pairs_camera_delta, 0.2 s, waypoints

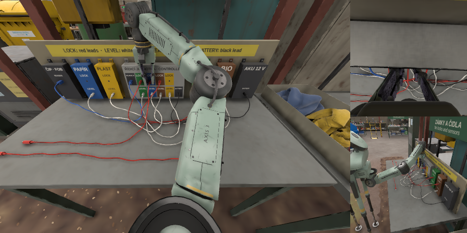R -129 -181 583, 0 70 71, 100 -2 3, 21. Base. Head 0 42. Camera 408, 0 -74 -67

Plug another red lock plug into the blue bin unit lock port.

position x=+0 y=+2 z=-23 | base forward=+0 left=+0 turn_left=+0.0
